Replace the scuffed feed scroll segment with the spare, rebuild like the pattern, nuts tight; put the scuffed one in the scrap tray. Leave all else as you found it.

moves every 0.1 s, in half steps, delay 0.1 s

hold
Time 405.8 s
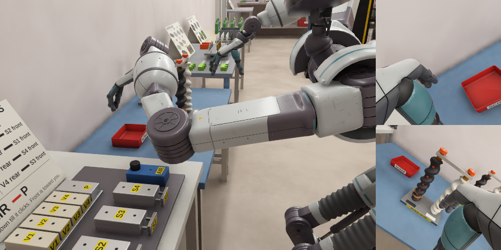C523 R545601648500600500401499514119t521486652i530630654m506630655e674502626 L441608553500600500599500485119t522514652i530370654m506370654e487589440

hold
Ri501500500m501500500
Ri503500500m502500500
Rm503500500
Ri503501500
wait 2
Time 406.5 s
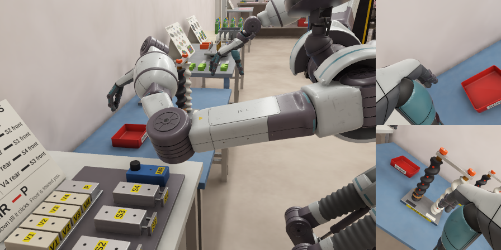C523 R545601648499600500401499514119t521486652i534630654m509630655e674502626 L441608553500600500599500485119t522514652i530370654m506370654e487589440

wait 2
R500494500 L500494500e504510505
R500482500e514508508 L500482500e512524519
R500468500e521508515 L502466501e519524527
R502456501e521500515 L502452501e521514531
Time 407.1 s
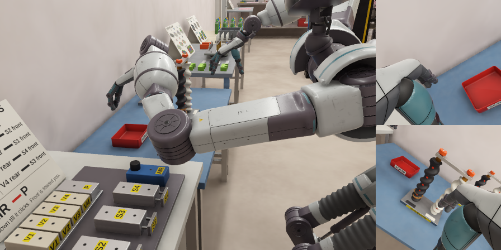C523 R545598648499600500401499514119t521486652i534630654m509630655e676504627 L441605553500600501599500485119t522514652i530370654m506370654e489593443

R502448501e517488510 L502444501499500502500e521502531
R500452500e512482507 L500454500e519494527
R498458499e508478507 L498460499e516488521
R498462499500500500500e508476507 L500464500e517486519
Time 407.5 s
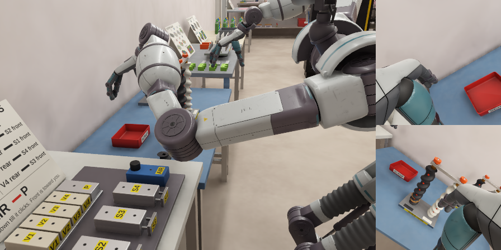C523 R545589648499600500401499514119t521486652i534630654m509630655e679501629 L441595553499600501599501485119t522514652i530370654m506370654e493593448

R498462499e508474507 L500462500e518484517
R500460500e505472507 L502462501e517482519
R500458500e506472506 L502460501e517484522
R500462500e505474507 L500464500e521488524
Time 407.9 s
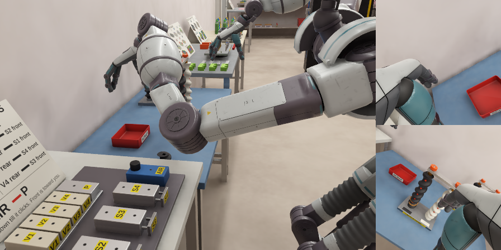C523 R545581648499600500401499514119t521486652i534630654m509630655e680496630 L441587553500600501599501485119t522514652i530370654m506370654e496589452

R500468500e502472508 L500470500e525492524
R499478502e498472511 L499482502e527500525
R499494502 L500498500498500499500e524512523
Le514514515
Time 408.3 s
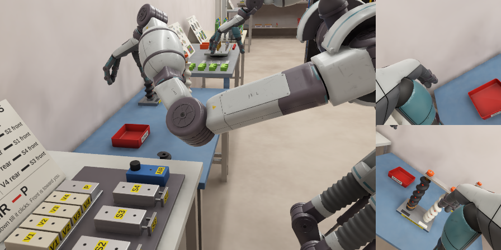C523 R545574648499600500401499515119t521486652i534630654m509630655e680489633 L441580553500600501599500485119t522514652i530370654m506370654e502588458

L500504500
hold
L500498500
B499501501
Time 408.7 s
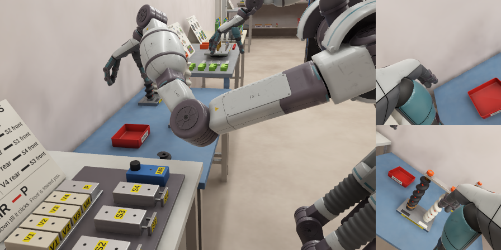C523 R545574648499600500401499514119t521486652i534630654m509630655e680490633 L441581553500600500599500485119t522514652i530370654m506370654e503590459

B492505506
B479513514
B466521523
B457526530
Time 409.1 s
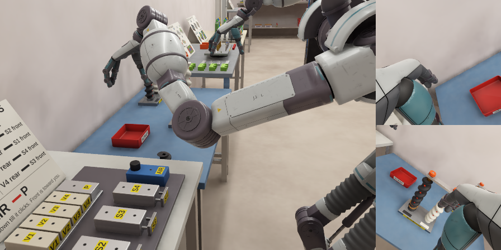C523 R544575645500600500401500513119t521486652i534630654m509630655e681490631 L442582548501600499599499487119t522514652i530370654m506370654e507589454

B453529532
B454528531
B461524527
B472517520
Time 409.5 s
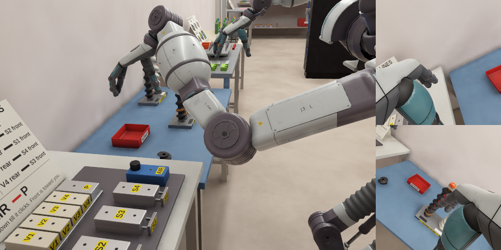C523 R550573618499600501400499503119t521486652i534630654m509630655e685489618 L458580511500600501600500497119t522514652i530370654m506370654e532589423

B486508510
hold
hold
hold
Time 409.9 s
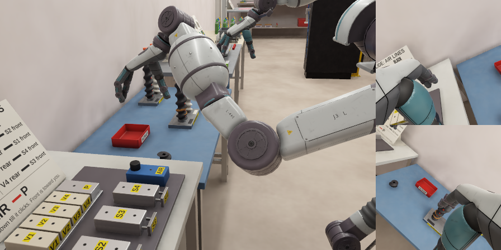C523 R551574612499600501400499500119t521486652i534630654m509630655e686489616 L462581503500600501600500500119t522514652i530370654m506370654e536589419

hold
hold
hold
hold
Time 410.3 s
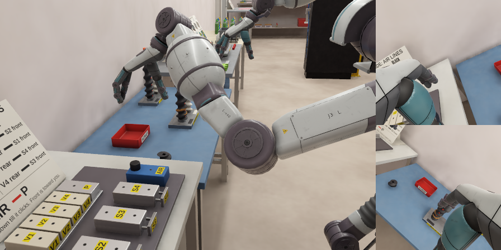C523 R550574612499600500400499500119t521486652i534630654m509630655e686489616 L461581503500600500600500500119t522514652i530370654m506370654e536589419

hold
hold
hold
R485492505500512500500t500502501i500497501m500498500 L513498478e494492462
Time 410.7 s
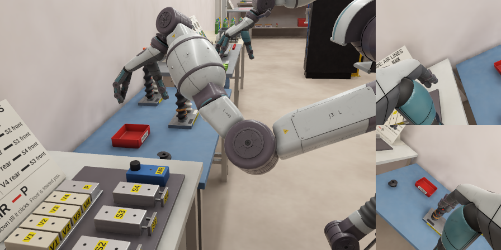C523 R550574613499600500400499500119t521486652i534630654m509630655e686490616 L461581503500600500600500500119t522514652i530370654m506370654e536589419

R465486512500526500500t500505501i500494501m500494500 L525498452e489482420
R444482516501540498500t500509501i500491501m500491500 L535500423e489474380
R430476517500550500500t500511501i500490500m500489500 L544502405e495466361
R422472522502556501500t500511501i500490500m500489500 L550502397e506472362
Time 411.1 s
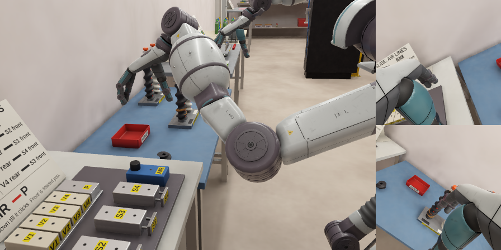C523 R544572615500600500401500517113t521490653i534623655m509625654e679483616 L466581495499600500600501500119t522514652i530370654m506370654e534586405

R423472525502556501500i500490500m500489500 L553500397e520496382
R422474527502556501500i500490500m500489500 L555502400e526498388
R422474527502556501500t500501498i500490500m500489500 L554500399e528468373
R420472526503558499500t500505499i500489500m500489500e397500510 L552498398e532456368
